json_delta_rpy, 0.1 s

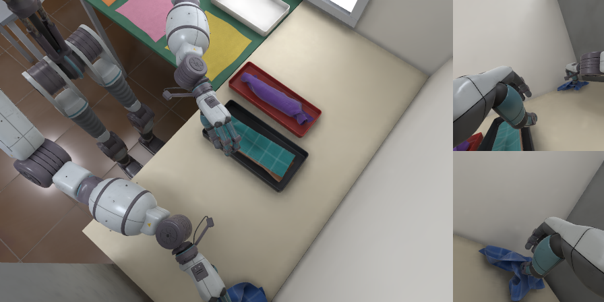R 845 -246 69, 62 -23 -75, 70 -26 66, 36, tips 21 30 153, 30 86 155, 6 86 155. L 558 99 135, 58 -34 -74, -78 5 -63, 45, tips 21 -25 153, 30 -90 155, 6 -91 155. Base. Camera 784 -165 1047, -21 27 -94, 78 63 0

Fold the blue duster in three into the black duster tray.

{"right": {"position": {"x": -0.5, "y": -1.9, "z": -0.3}, "grip": 0.31}}
